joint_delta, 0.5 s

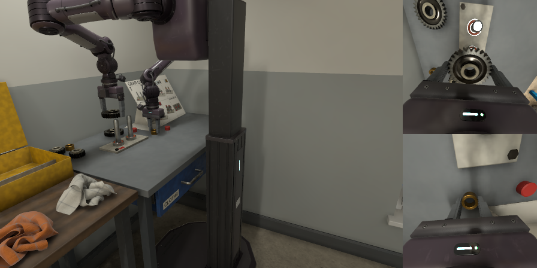R joints 63 34 -111 96 -56 -26 59, 354 -135 821, 0 0 -100, 100 -1 0, 37. L joints 83 29 -106 105 -73 -12 76, 400 91 963, 0 1 -100, -100 -1 0, 97. Torso joints 874. Base. Camera -456 893 1237, 43 -84 -32, -89 -45 -1

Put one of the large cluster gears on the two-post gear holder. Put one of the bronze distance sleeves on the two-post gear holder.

R500500500500501500500490 L491501506514493490513490 T501 B500500500
